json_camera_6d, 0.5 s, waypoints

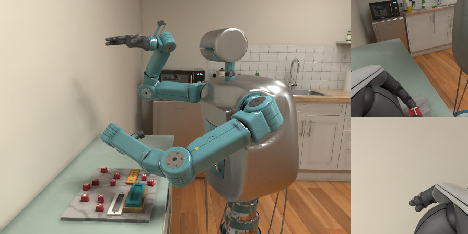R -220 -296 1124, -47 31 -83, -89 -16 44, 96, tips 15 -12 123, 21 106 124, 4 106 125. L -102 190 1114, 53 82 21, 3 23 -97, 4, tips 16 -33 124, 16 -61 125, 6 -44 71. Base. Camera 490, 1 -97 -23
{"right": {"position": [-0.220, -0.296, 1.124], "rotation": [0.002, -0.937, -0.350, -0.885, -0.164, 0.436], "gripper": 0.096, "thumb": [0.015, -0.012, 0.123], "index": [0.021, 0.106, 0.124], "middle": [0.004, 0.106, 0.125]}, "left": {"position": [-0.102, 0.190, 1.114], "rotation": [0.847, -0.523, -0.099, 0.029, 0.230, -0.973], "gripper": 0.004, "thumb": [0.016, -0.033, 0.124], "index": [0.016, -0.061, 0.125], "middle": [0.006, -0.044, 0.071]}, "base": [0.000, 0.000, 0.000]}

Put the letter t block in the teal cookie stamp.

{"right": {"position": [-0.219, -0.297, 1.124], "rotation": [0.002, -0.937, -0.350, -0.885, -0.164, 0.436], "gripper": 0.096, "thumb": [0.015, -0.012, 0.123], "index": [0.021, 0.106, 0.124], "middle": [0.004, 0.106, 0.125]}, "left": {"position": [-0.110, 0.170, 1.059], "rotation": [0.740, -0.617, 0.267, 0.482, 0.211, -0.850], "gripper": 0.000, "thumb": [0.016, -0.043, 0.121], "index": [0.018, -0.051, 0.122], "middle": [0.006, -0.044, 0.066]}, "base": [0.000, 0.000, 0.000]}
